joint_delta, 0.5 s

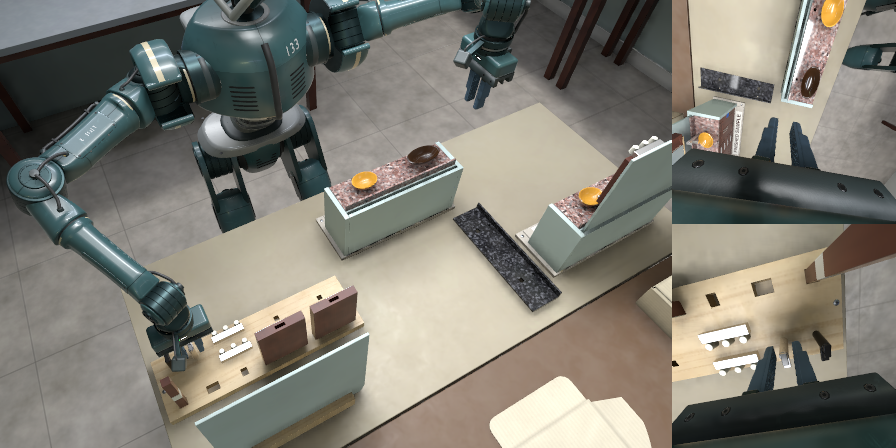R joints 94 59 -117 89 -87 67 -151, 478 -370 57, 0 0 -100, 1 -100 0, 24. L joints 126 65 -96 100 111 -113 -51, 398 342 380, 0 -1 -100, -100 0 0, 18. Torso joints 383. Base. Camera 967 -293 1039, -52 28 -81, 48 88 0

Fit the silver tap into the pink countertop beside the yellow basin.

R509504504505503512501483
